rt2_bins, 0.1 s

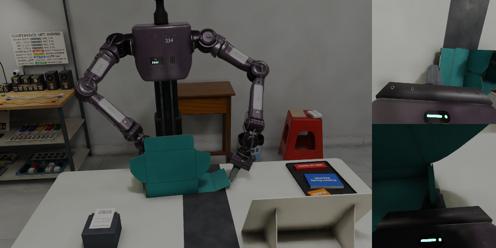R 443 -114 24, 46 1 -89, 3 -100 0, 9. L 420 286 21, 22 -49 -84, 3 -86 51, 0. Base. Camera 1690 23 846, -92 4 -38, 7 100 -4

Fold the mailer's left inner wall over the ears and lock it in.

0 128 128 128 128 128 128 255 129 123 138 125 129 127 254 128 128 128
